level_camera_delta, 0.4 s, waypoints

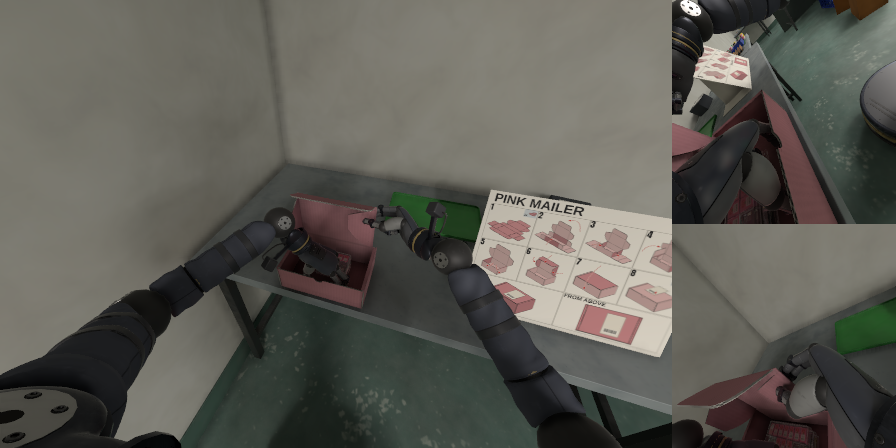R 79 412 500, -91 27 32, 33 0 94, 0, tips 14 42 121, 23 57 124, 6 58 123, -10 41 57, -22 42 51. L -32 583 426, 3 100 5, -96 1 29, 79, tips 15 2 124, 23 -93 125, 6 -92 125, -10 -40 64, -22 -39 58. Base. Head 17 41. Camera 600, 0 65 76, 100 0 0

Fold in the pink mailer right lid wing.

R498500502500500501499t504520491i498489495m499487494r500501499l500500500 L498510498499500500485t500495501i501501500m500501500r500500500l501500501 B500500501
